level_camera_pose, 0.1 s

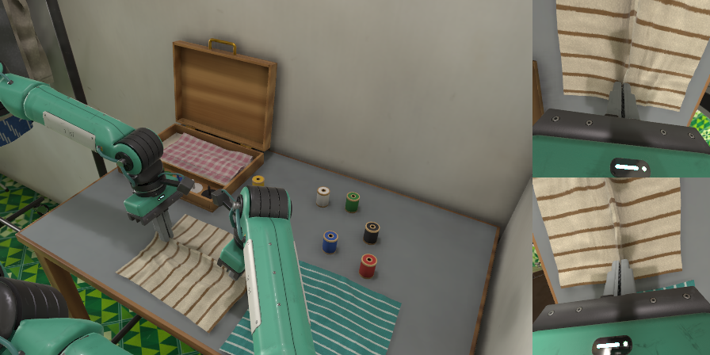R -57 642 531, -26 95 16, 55 0 84, 2. L -216 643 635, 12 99 -8, -55 0 -84, 2. Base. Camera 676, 0 61 79, 100 0 0
R486660383474595516555500584002 L446661409512599492445500416002 B500500500

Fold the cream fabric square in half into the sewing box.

R486656383474595516555500584000 L446656409512599492445500416001
